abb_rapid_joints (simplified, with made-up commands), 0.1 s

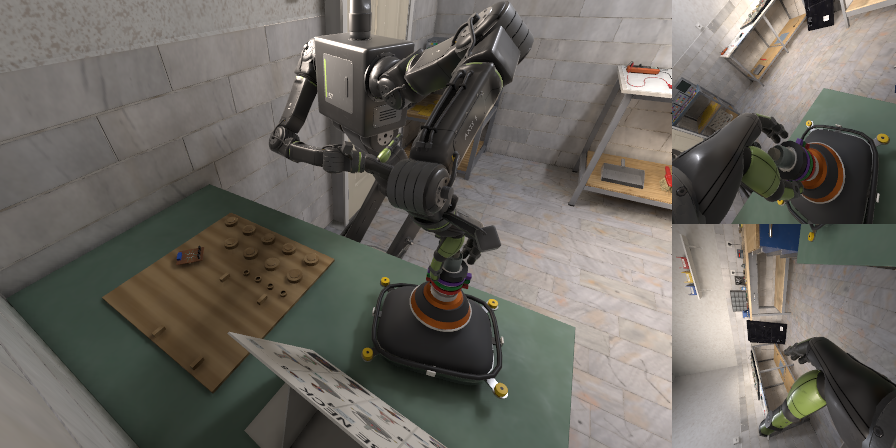R joints 39 -9 -90 95 -66 49 -118, 15 257 244, -93 11 34, -12 80 -59, 96, tips 15 -12 123, 21 106 124, 4 106 125, -13 107 122, -28 104 102. L joints -23 119 -15 77 118 -98 161, 252 625 237, -1 -1 -100, 100 0 -1, 67, tips 15 -6 124, 24 -88 125, 6 -88 125, -10 -40 66, -21 -39 60. Torso joints 451. Base. Camera 629 858 650, -40 -68 -62, -85 53 -3
T_ROB_R: MoveAbsJ [39.4,-9.2,-90.0,94.9,-66.2,48.8,-118.4], v10, fine, tool0;
T_ROB_R: g_MoveTo 96.0;
T_ROB_R: Set_thumb [15.0,-12.1,123.1];
T_ROB_R: Set_index [21.1,105.7,124.2];
T_ROB_R: Set_middle [4.0,106.3,125.3];
T_ROB_R: Set_ring [-12.5,106.7,121.6];
T_ROB_R: Set_little [-28.1,104.4,102.2];
T_ROB_L: MoveAbsJ [-22.7,119.0,-15.1,77.1,117.7,-97.6,161.2], v10, fine, tool0;
T_ROB_L: g_MoveTo 67.3;
T_ROB_L: Set_thumb [14.8,-5.9,124.3];
T_ROB_L: Set_index [23.9,-88.1,125.3];
T_ROB_L: Set_middle [6.2,-88.4,124.9];
T_ROB_L: Set_ring [-9.7,-40.3,66.0];
T_ROB_L: Set_little [-21.4,-39.0,59.9];
Set_torso [451.0];
Set_base [0.0,0.0,0.0];

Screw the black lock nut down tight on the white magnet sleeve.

T_ROB_R: MoveAbsJ [39.3,-9.2,-90.0,94.9,-66.2,48.8,-118.5], v10, fine, tool0;
T_ROB_R: Set_thumb [14.9,-12.0,123.1];
T_ROB_L: MoveAbsJ [-25.5,120.4,-15.6,74.4,122.7,-97.1,163.4], v150, fine, tool0;
T_ROB_L: Set_index [24.0,-87.9,125.3];
T_ROB_L: Set_ring [-9.8,-40.4,65.4];
T_ROB_L: Set_little [-21.2,-39.0,59.9];
Set_base [-0.1,0.0,0.0];
